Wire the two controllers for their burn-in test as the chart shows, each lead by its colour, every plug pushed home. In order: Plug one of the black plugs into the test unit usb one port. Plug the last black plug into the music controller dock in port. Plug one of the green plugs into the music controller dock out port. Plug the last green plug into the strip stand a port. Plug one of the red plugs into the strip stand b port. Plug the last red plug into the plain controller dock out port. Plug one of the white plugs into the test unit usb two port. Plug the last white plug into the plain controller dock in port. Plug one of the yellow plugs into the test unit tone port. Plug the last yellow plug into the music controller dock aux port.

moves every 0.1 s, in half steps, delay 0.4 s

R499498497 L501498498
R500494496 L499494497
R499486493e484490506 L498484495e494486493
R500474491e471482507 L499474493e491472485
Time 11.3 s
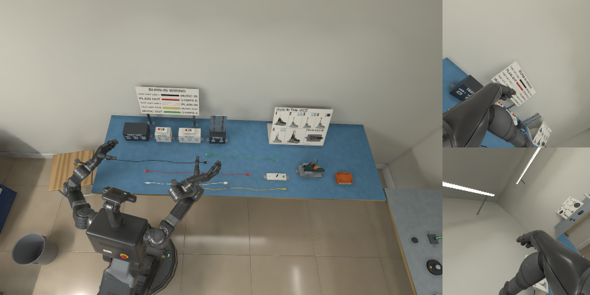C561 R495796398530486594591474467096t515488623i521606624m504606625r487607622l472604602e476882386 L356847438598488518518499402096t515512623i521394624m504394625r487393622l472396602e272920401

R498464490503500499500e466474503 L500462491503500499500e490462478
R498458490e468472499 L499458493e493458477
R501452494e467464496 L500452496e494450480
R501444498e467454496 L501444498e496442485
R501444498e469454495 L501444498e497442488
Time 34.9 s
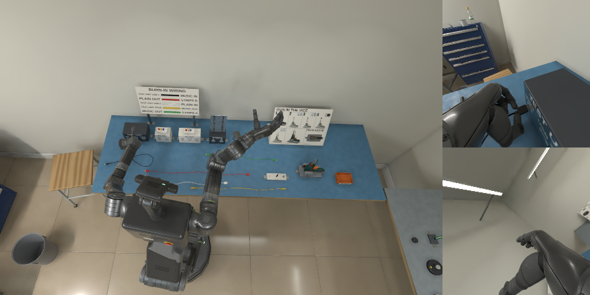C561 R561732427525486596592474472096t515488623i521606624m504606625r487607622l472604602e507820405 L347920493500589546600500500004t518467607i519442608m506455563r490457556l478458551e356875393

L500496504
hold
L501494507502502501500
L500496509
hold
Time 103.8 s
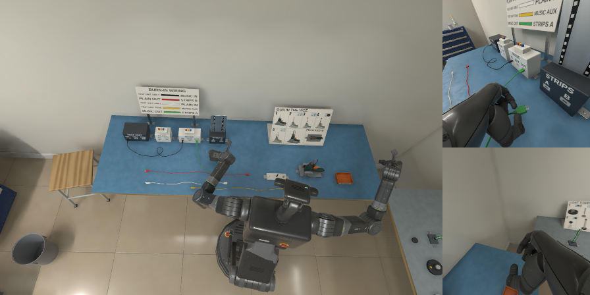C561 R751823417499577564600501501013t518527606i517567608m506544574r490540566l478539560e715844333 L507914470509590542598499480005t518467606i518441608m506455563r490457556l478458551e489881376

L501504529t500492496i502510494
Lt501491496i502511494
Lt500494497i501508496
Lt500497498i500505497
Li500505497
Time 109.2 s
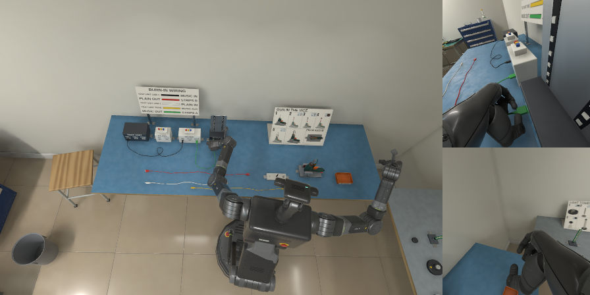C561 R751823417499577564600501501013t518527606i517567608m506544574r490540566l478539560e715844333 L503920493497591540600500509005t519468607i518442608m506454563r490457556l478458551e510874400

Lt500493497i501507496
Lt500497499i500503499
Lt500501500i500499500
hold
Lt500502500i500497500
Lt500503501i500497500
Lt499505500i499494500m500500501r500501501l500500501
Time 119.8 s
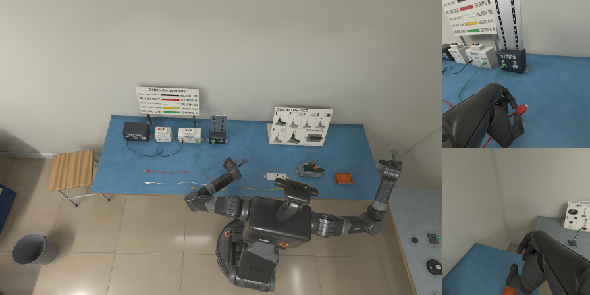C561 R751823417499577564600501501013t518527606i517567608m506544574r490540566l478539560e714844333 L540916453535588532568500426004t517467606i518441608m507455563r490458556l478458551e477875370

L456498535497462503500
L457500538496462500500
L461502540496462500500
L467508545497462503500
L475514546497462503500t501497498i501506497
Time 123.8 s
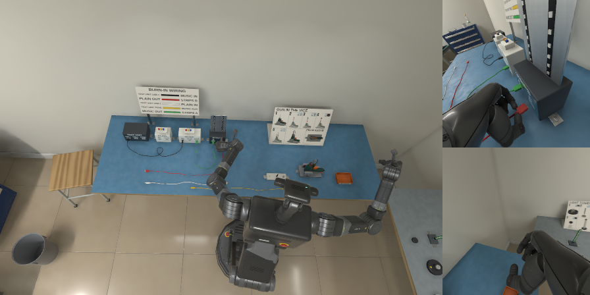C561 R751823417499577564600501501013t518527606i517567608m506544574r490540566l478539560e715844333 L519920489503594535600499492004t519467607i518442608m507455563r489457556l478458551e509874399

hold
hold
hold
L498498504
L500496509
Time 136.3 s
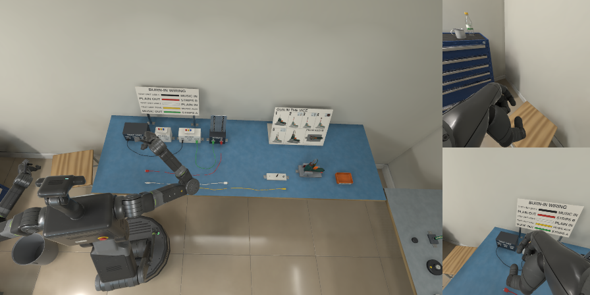C561 R402827438443582501501500600013t518527606i517567608m506544574r490540566l478539560e469850385 L225885427517577562597500474014t517473607i517433608m507456574r490460566l478461559e224852313

R503588519
R503598519
R502604516
R500604511
R498604505
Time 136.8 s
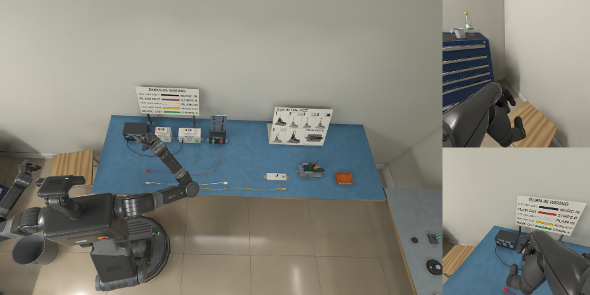C561 R402836440443582500501500600013t518527606i517567608m506544574r490540566l478539560e469854382 L224886427517577562597500474014t517473607i517433608m507456574r490460566l478461559e224852313

R495606502e473554438
R496606500e470550439
R495604498
R493606495
R492604492
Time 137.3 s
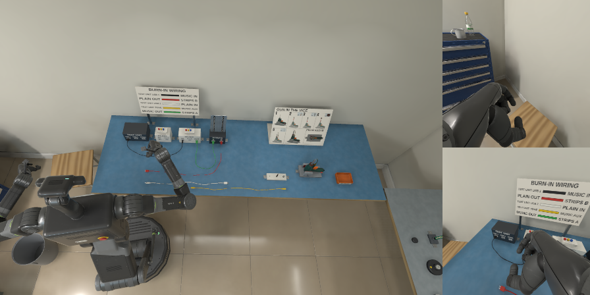C561 R402860443443582500501500600013t518527606i517567608m506544574r490540566l478539560e465869367 L224886427517577562597500474014t517473607i517433608m507456574r490460566l478461559e224852313

R492604492
R493602490
R491598490
R493588490
R494574493
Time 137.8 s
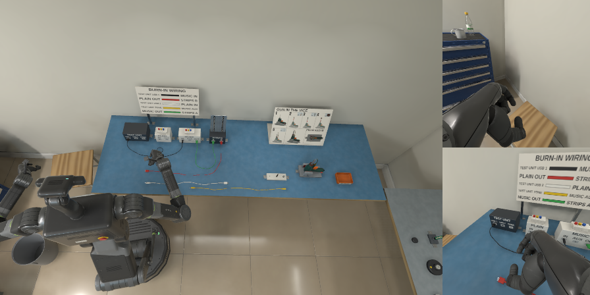C561 R400888442443582500501500600013t518527606i517567608m506544574r490540566l478539560e458880352 L224886427517577562597500474014t517473607i517433608m507456574r490460566l478461559e224852313

R495558496
R498532499
hold
hold
hold
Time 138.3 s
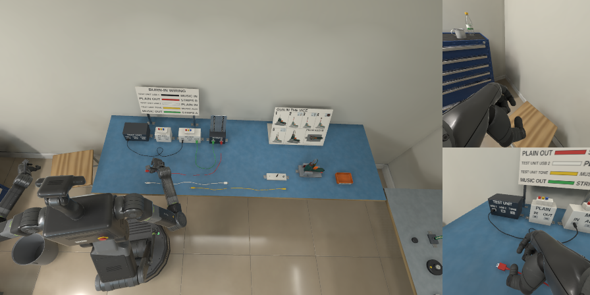C561 R398913439443582501501500600013t518527606i517567608m506544574r490540566l478539560e452884342 L224885427517577562597500474014t517473607i517433608m507456574r490460566l478461559e224852313

R484516502499500488500
R468536503499500478500
R463544504499502473500
R471544502500502476500
R482538501
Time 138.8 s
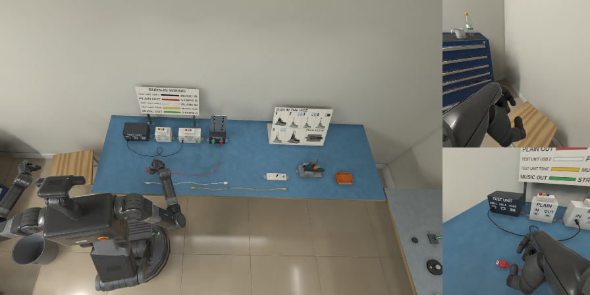C561 R398916439443582501501500600013t518527606i517567608m506544574r490540566l478539560e451885341 L224885427517577562597500474014t517473607i517433608m507456574r490460566l478461559e224852313

R495528502500500496500
R502514501
hold
hold
R501500503
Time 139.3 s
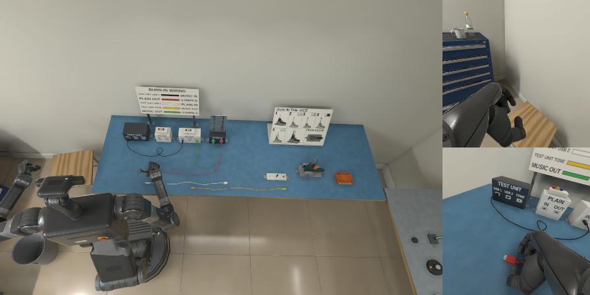C561 R391927439459591500502500600013t518527606i517567608m506544574r490540566l478539560e442890343 L224886427517577562597500474014t517473607i517433608m507456574r490460566l478461559e224852313

hold
R501504503501500498500
R501508503t500503500i501497500
Rt500505500i501495500
hold
Ri500495500
Ri500495500
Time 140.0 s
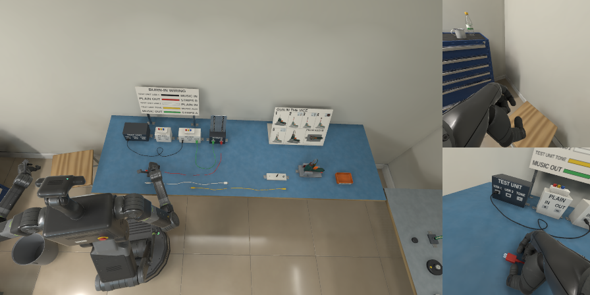C561 R391929440460592501502500600013t518527606i517567608m506544574r490540566l478539560e441890343 L224886427517577562597500474014t517473607i517433608m507456574r490460566l478461559e224852313

Rt499502500i500495500
Rt499498500i500499500
Rt500501499i501498499m500500499r500500498l501500499
R500504500m500500497r500500497l501500497
Rt500504499i500497499
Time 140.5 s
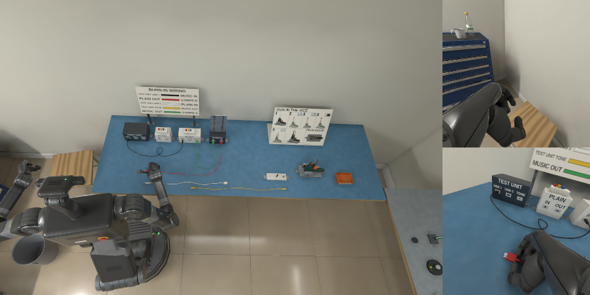C561 R391929440460592501502500600005t518531606i518560608m507544574r490540566l478539560e441891343 L224886426517577562597500474014t517473607i517433608m507456574r490460566l478461559e224852313

Rm500500497r500500497l501500497
Ri500496499m500500497r500500497l500500497
hold
R502500501t500503498i501495498m500500497r500501497l500501498
R504482502500508500500t500507497i501492496m500500497
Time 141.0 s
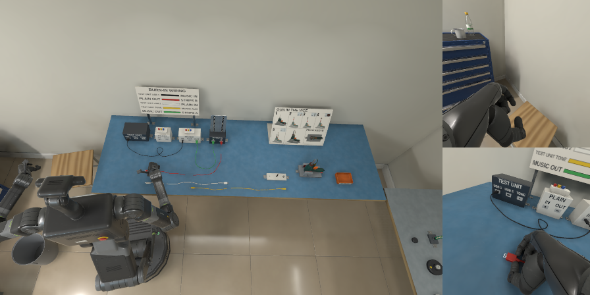C561 R391929440460592501502500600004t518532606i518559608m507544571r490540564l479539557e441891343 L224885426517577562597500474014t517473607i517433608m507456574r490460566l478461559e224852313

R505460504500516500500t501509496i502490495m500500497r500501498l500501499
R510454511500526500500t500506497i501492496m500500497r500501498l500501498
R518462519499534502500t500503498i501495497r500501498
R526472525499538502500m500501498r500501498
R529480528500538500500l500501499
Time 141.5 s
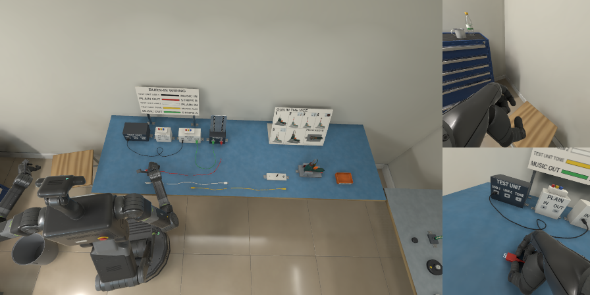C561 R391927440460592503505500600004t518533606i518559608m507544567r490541559l479540554e440891342 L224886427517577562597500474014t517473607i517433608m507456574r490460566l478461559e224852313

R530486531498538499500m500501499r499501499
R530488531500536500500t500504498i501494497r499501499
R530492531500536500500t500503499i501495498e469508521
R530494531500538500500e483504528
R529496533498538499500e494500533
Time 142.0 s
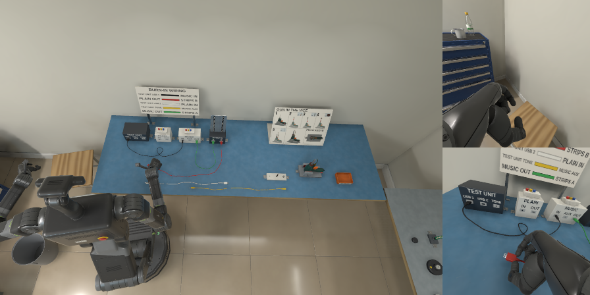C561 R396919445462591514536500593004t518533606i518559608m507545563r490542557l478541551e430895342 L224886426517577562597500474014t517473607i517433608m507456574r490460566l478461559e224852313

R531496533499538497500i501495497e497498536
R533496534501538498500e498498539
R529498533500536500500e496498540
R529498534500538500500e486498542
R528498536500538500500e484494546
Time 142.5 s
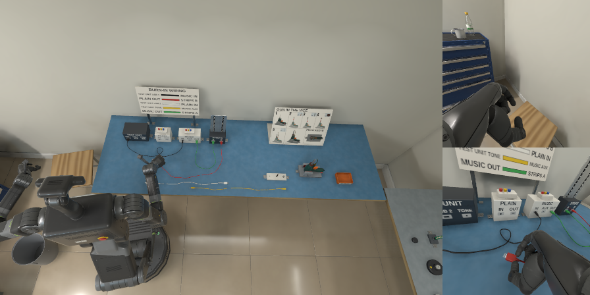C561 R403917453468591525562501579004t518533606i518559608m507545563r490543556l478542551e423896348 L224886427517577562597500474014t517473607i517433608m507456574r490460566l478461559e224852313

R528500536500538500500e491492551
R527500538500538500500e498488554
R525502537500538500500e495486557
R520504539500536500500e481486557
R515508541498536499500e478484560
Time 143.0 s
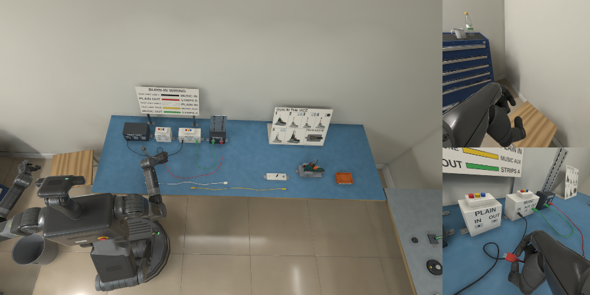C561 R411917462478591534585500553004t518533606i518559608m507545563r490543556l478542551e421896359 L224886427517577562597500474014t517473607i517433608m507456574r490460566l478461559e224852313

R507512543498538499500e480478565
R506512542500538500500e482472566
R501514542500536500500e480468565
R499510541500526500500t501504498e488466562
R500506539500516500500e496468553
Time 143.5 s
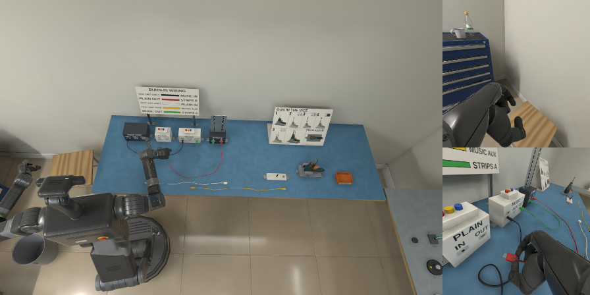C561 R417918474492591540598500519004t518533606i518559608m507545563r490543556l478542551e418892374 L224886427517577562597500474014t517473607i517433608m507456574r490460566l478461559e224852313

R502500525t501505498i501494497e500478530
Rt500504498e500492511
R503498499t500503498i501495498
hold
R503500499
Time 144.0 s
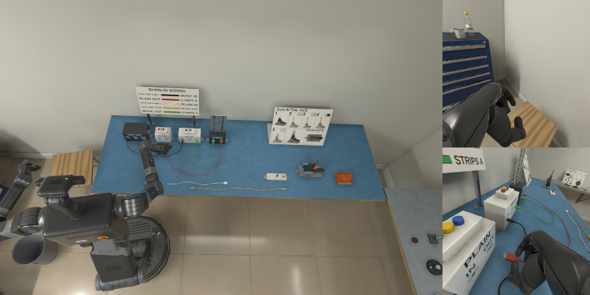C561 R418921484503591540600500494004t518533606i518559608m507545563r490543556l478542551e414884390 L224886427517577562597500474014t517473607i517433608m507456574r490460566l478461559e224852313

hold
R502498510497502501500
R503494528491504500500
R504492537491504500500
R503494534494504499500t500504498i501494497
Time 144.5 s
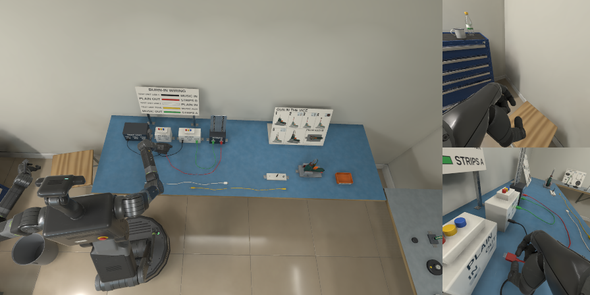C561 R418921485502591540600500495004t518533606i518559608m507545563r490543556l478542551e414883391 L224886427517577562597500474014t517473607i517433608m507456574r490460566l478461559e224852313

R504498521497502501500t500503498i501495497
R502496514
R503498508
R502498505
R502498505t501504498i501494497
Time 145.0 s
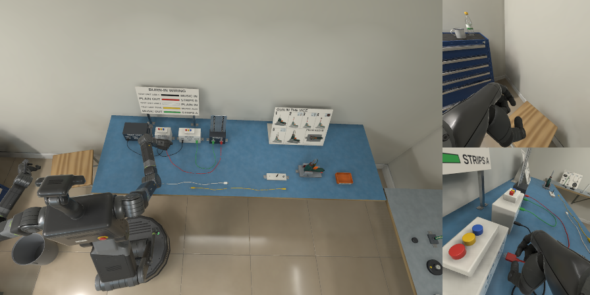C561 R418920491503594535600499492004t518533606i518559608m507545563r490543556l478542551e411877399 L224886427517577562597500474014t517473607i517433608m507456574r490460566l478461559e224852313

Rt501505498i501492496
Rt501506498
Rt501507497i502491495
Rt501508496i502490494
Rt502514493i503485491
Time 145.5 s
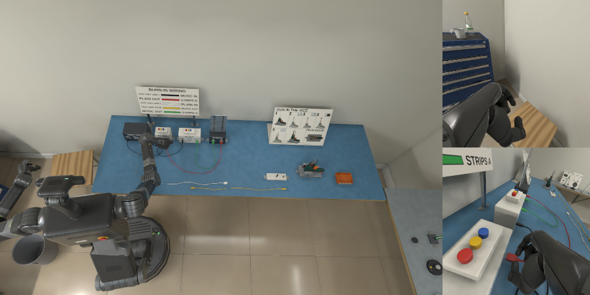C561 R418920493503594535600500492004t518533606i518560608m507545563r490543556l478542551e410875401 L224886427517577562597500474014t517473607i517433608m507456574r490460566l478461559e224852313

Rt502518489i504481487
Rt503519489i504480487
R500498504t503520489i504479486
hold
R502498505500502500500
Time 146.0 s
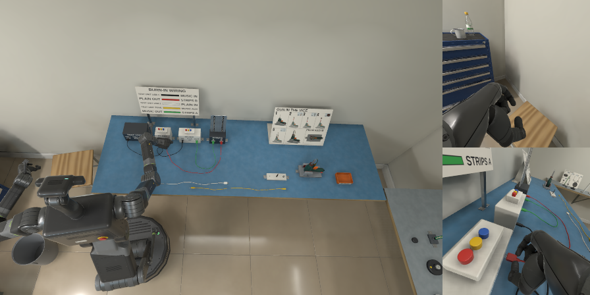C561 R418920493503594535600500492004t518533606i519560608m507545563r490543556l478542551e410875401 L224886427517577562597500474014t517473607i517433608m507456574r490460566l478461559e224852313

R501498507
R500498509
R500498511502502501500
R501498513504500500500
R501500513504500500500
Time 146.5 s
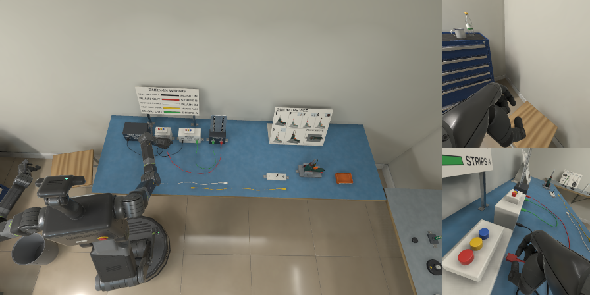C561 R418920493503594535600500491004t518533606i518559608m507545563r490543556l478542551e410875401 L224886427517577562597500474014t517473607i517433608m507456574r490460566l478461559e224852313

R501500513504500500500
R500500515504500500500
R501500518506498501500
hold
hold
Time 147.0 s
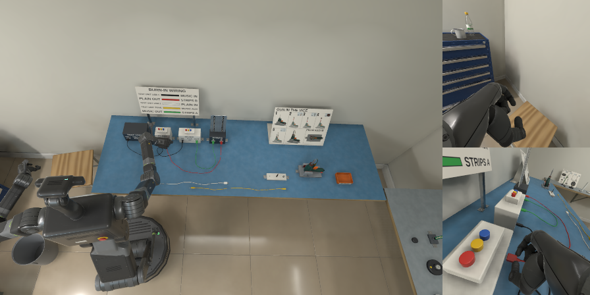C561 R418920494504593536599500490004t517533606i518559608m507545563r490543556l478542551e409874402 L224885426517577562597500474014t517473607i517433608m507456574r490460566l478461559e224852313

hold
R501498507500496500500t504518490i504481487
R503498503500494500500t504515492i504483489m500500499
R505500498500492500500t503514493i503484490
R504500495500492500500t503512494i503486491
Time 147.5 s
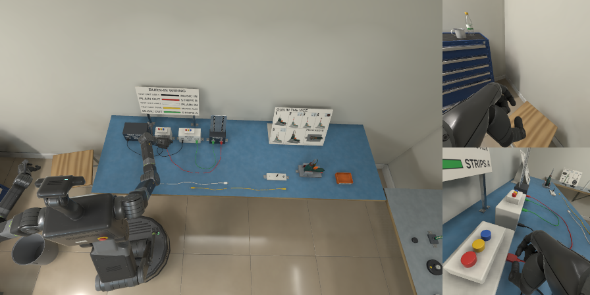C561 R418920495504592539599500490004t517533606i518559608m507545563r490543556l478542551e409874402 L224885426517577562597500474014t517473607i517433608m507456574r490460566l478461559e224852313

R504500495t503511495i503487492
Rt501511495
Rt501509496i500489493
Rt500510495i495488492
Rt501508496 L506498501
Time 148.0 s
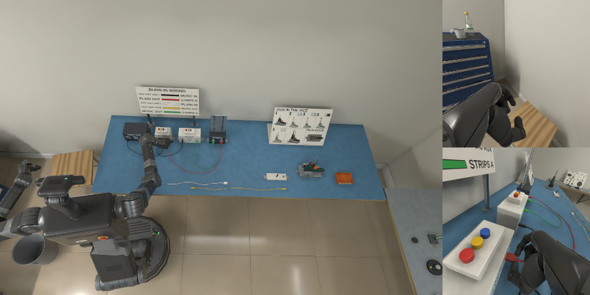C561 R418920494502592539600500495004t519533606i519559608m507545562r490543556l478542551e411876400 L224886427517577562597500474014t517473607i517433608m507456574r490460566l478461559e224852313

Rt501502499i502496498 L534502502
Rt501499500i508500501 L569506502
Rt501498500i508501501 L595510502500506500500
Rt501497500i505502500 L605512505502514501500e524544519
R502498501t501497501i502503500 L609514504503518499500e524540519
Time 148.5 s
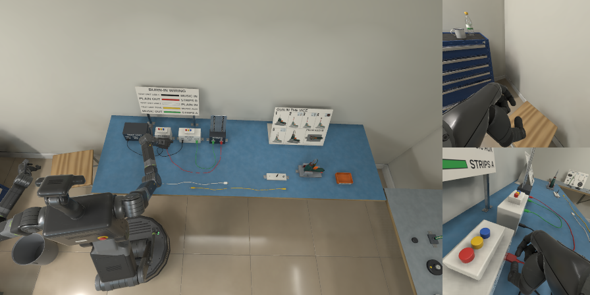C561 R418920494502592539600500495004t519532607i518558608m507545562r490543556l478542551e411877400 L225886427517577562597500474014t517473607i517432608m507456574r490460566l478461559e224852313

R501492498t499495500i499507500m500499503r500499502l500499502 L609514504503520499500e529542519
R501470487i495507500m500499506r501497503l501498503 L611514505503522499500e532544521
R503448473501498503500t498499499i493505500m500500507r500498506l501498505 L609514504503522499500e533542523
R505438459505490502500i493502499m500500506r500500504l500499503 L609514504503522499500
R507438449507482503500m500500506r500500503l500500502 L608514504503522499500
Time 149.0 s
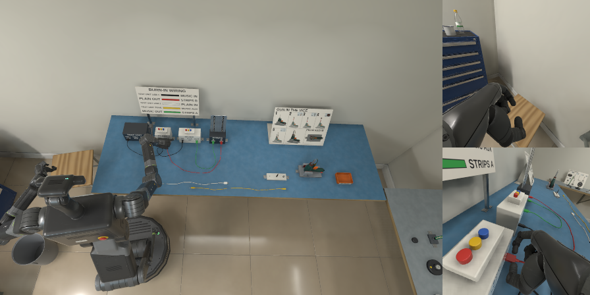C561 R419920494502592539600500495009t520529608i528561609m507545562r490543556l478542551e411877399 L250889428523576561594500465014t517473607i517432608m507456574r490460566l478461559e230863318

R515444446512474503500r500500502l500500502e564530439 L608514504503522499500
R525448448514470504500i498500500r500500502 L610514503503522499500
R536454453514466504500r500500502 L609514504503522499500e545536531
R542456455514466504500r500500502l501500502 L609514504500522500500e546534534
R547458457515466505500r500500502 L607514505499522502500e549532537
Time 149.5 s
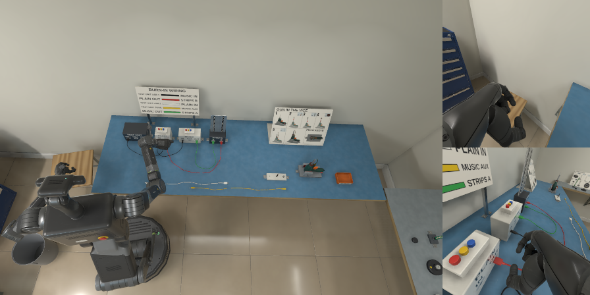C561 R419907485496590543600502504014t518527607i519567608m507544572r490540562l478539556e418882392 L279894429535575557585501447014t517473607i517432608m507456574r490460566l478461559e240875324

R551458459515468505500 L607514505499520502500e555530539
R552460462515468505500 L607514505497520503500e558528541
R551460463514468504500m500500501 L609514506497520503500e561524544
R548466466514470504500 L607514505497520503500
R538470473512474503500 L606514507496522505500
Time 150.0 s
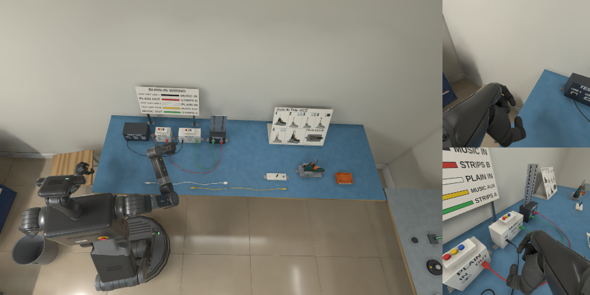C561 R429895473479583551594503534014t518527607i517567608m507544574r490540566l479539559e438886374 L308898430544575550573502432014t517473607i517433608m507456574r490460566l478461559e252885332

R522480484 L606514507496522505500
R507490494502494501500 L606516507496520505500e562508543
R497498501 L604520506497520503500e560504542
L602524507497520503500e559500539
L598526506497520503500
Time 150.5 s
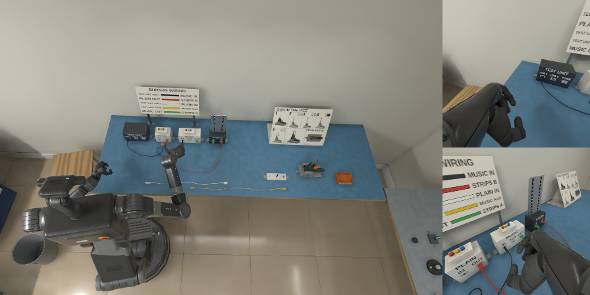C561 R440887465464577553583501556014t518527607i517567608m507544574r490541566l479539559e457880356 L334902431549577540561502421014t517473607i517433608m507456574r490460566l478461559e269891343

L590526504496518505500
L571526503497516503500
L554522502499512502500
L527510503500506500500
L508502501
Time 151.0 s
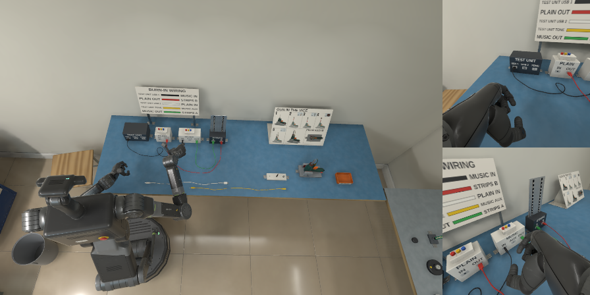C561 R441886465462576552582500558014t518527607i517567608m507544574r490541566l479539559e458879354 L362908433552581528546501411014t517473607i517433608m507456574r490460566l478461559e285892354

hold
hold
hold
hold
hold
R496498498
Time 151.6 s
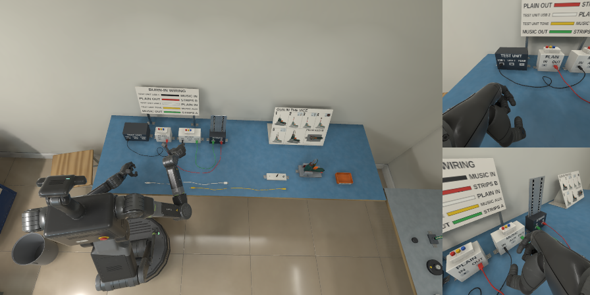C561 R441886465462576552582500558014t518527607i517567608m507544574r490541566l479539559e458879354 L374912433553582522538500407014t517473607i517432608m507456574r490460566l478461559e293892357

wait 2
R497498501
hold
B500498499
B500494497
R500498500 B500487494
B500479490
B500471486
B499464483
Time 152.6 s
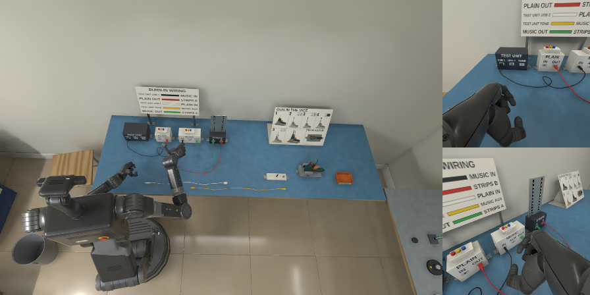C561 R441886465462576552582500558014t518527607i517567608m507544574r490541566l479539559e458879354 L374912433553582522538500407014t517473607i517432608m507456574r490460566l478461559e293892357

B499459481
B499454478
B499450476
B499445474
B499442473
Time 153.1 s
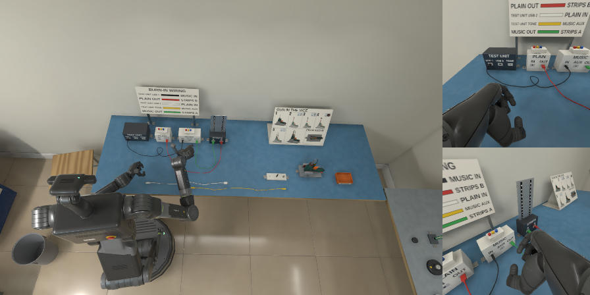C561 R458886463465576554584500554014t518527607i517567608m507544574r490541566l479539559e471879352 L390912434554582520534500406014t517473607i517432608m507456574r490460566l478461559e307892361

B499439471
B498438470
B498439471
B498439471
B499440472
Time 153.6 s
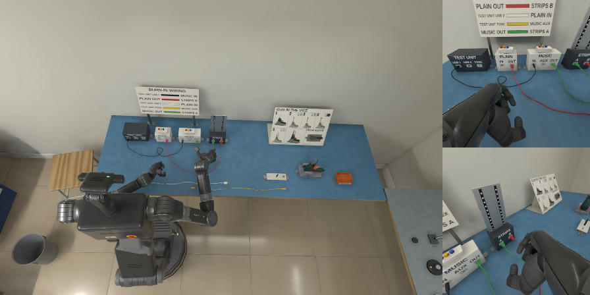C561 R497886456470576557588501547014t518527607i517567608m507544574r490541566l479539559e500879345 L426912434556582515525500403014t517473607i517432608m507456574r490460566l478461559e337892369

B499442473
B499445474
B498450476
B499454478
B499459481
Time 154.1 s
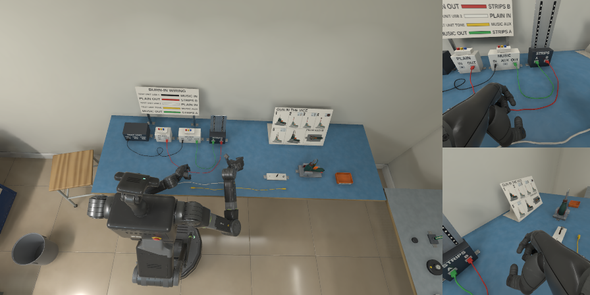C561 R538886445475576560593501538014t518527607i517567608m507544574r490541566l479539559e533879332 L466912430557582509516500401014t517473607i517432608m507456574r490460566l478461559e373892374

B500465483
B500472486
B500480490
B500487494
B500494497
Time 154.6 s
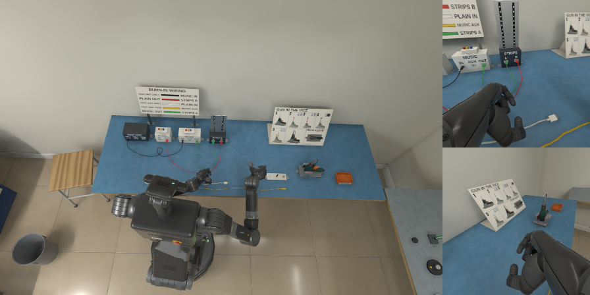C561 R577886430481576562596501529014t518527607i517567608m507544574r490541566l479539559e558879320 L504912422557582504506500400014t517473607i517433608m507456574r490460566l478461559e402892375

hold
hold
hold
hold
L521524503499500513500
